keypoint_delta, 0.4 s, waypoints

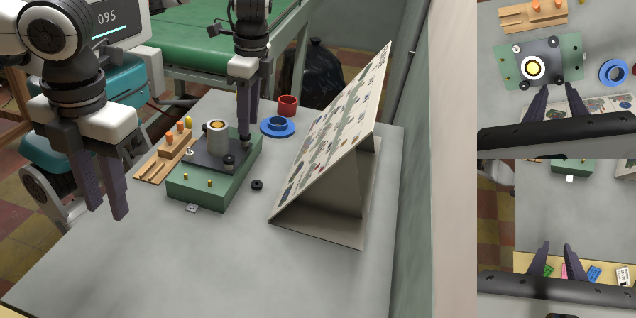R -184 389 395, 0 100 0, 92 0 -39, 35. L 29 450 717, 0 100 0, 38 0 93, 40. Base. Camera 577, 1 61 79, 100 -2 0

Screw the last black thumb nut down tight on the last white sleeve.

R500500500 L517516447483500504516500496
